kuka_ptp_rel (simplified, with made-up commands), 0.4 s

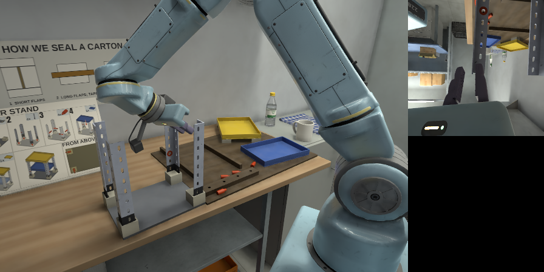R joints -6 29 16 105 -74 106 102, 473 14 254, -27 -70 -66, 96 -18 -21, 22. Torso joints 579. Base. Camera 90 480 480, 52 -77 -38, -83 -56 -1

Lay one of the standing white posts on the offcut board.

PTP_REL {A1 2.08, A2 2.78, A3 0.08, A4 4.29, A5 4.27, A6 -12.23, A7 22.42}
